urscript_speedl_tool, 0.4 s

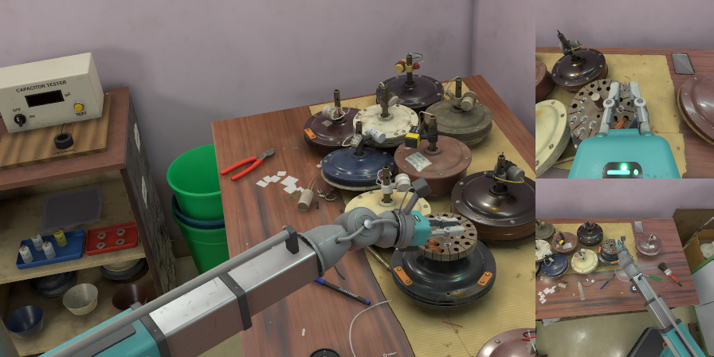R 231 865 994, 92 31 25, 26 1 -96, 11. Camera 1811, -7 58 81, 99 13 0

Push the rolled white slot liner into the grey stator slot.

speedl(in_tool([-0.005, 0.014, -0.013, 0.02, -0.01, 0.06]), a=5)
rq_move(255)
